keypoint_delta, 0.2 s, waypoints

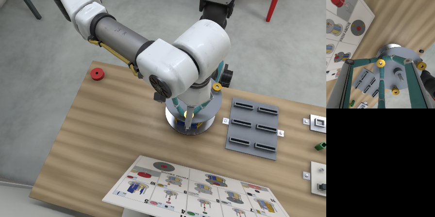R 56 590 244, 0 100 0, 17 0 99, 20, tips 0 -16 198, 16 3 199, -13 12 199. Camera 738, -3 91 41, 100 3 0

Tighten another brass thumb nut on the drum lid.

R501500501500499516500499485t500513496i475505493m512477492
